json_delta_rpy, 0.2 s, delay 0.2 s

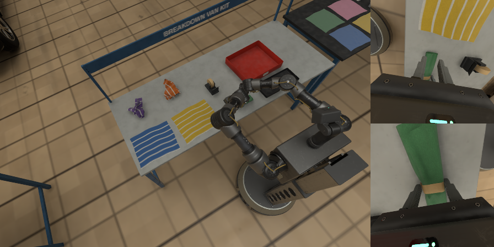R 612 -13 17, 1 0 -100, -100 -1 -1, 57. L 570 158 141, 26 0 -97, 97 1 26, 28. Base. Camera 15 696 1407, 43 -15 -89, -48 -87 -9

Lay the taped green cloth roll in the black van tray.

{"right": {"position": {"x": 0.0, "y": 1.1, "z": 0.4}, "grip": 0.65}}
